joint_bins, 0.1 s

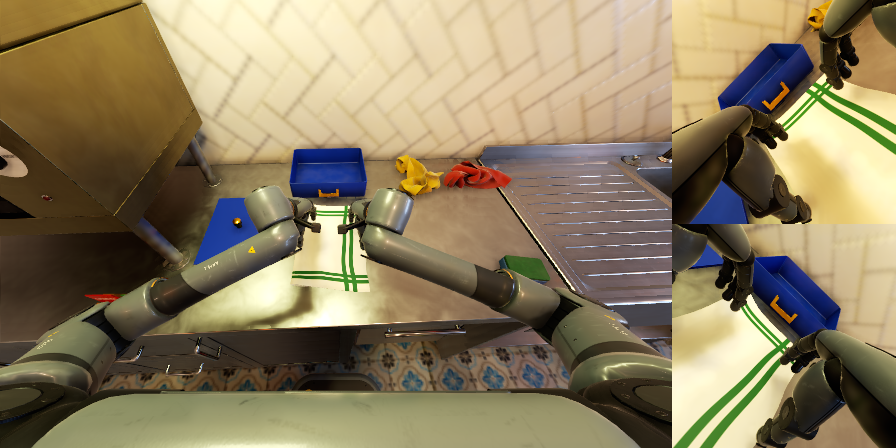R joints 29 43 -52 127 19 -83 60, 501 -65 963, -1 0 -100, 98 18 -1, 80, tips 17 -2 124, 28 94 125, 6 95 125, -17 95 121. L joints 24 43 -46 127 19 -81 53, 508 87 962, 0 0 -100, -98 21 0, 80, tips 17 2 124, 28 -95 125, 6 -95 125, -17 -95 121. Torso joints 717. Base. Head 0 52. Camera 126 0 1465, 62 0 -78, 0 -100 0

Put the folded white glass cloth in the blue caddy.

127 128 127 126 127 131 128 212 128 128 128 128 128 128 128 128 128 128 128 128 127 127 127 125 127 131 128 213 128 128 128 128 128 128 128 128 128 128 128 128 128 128 128 128 128 128
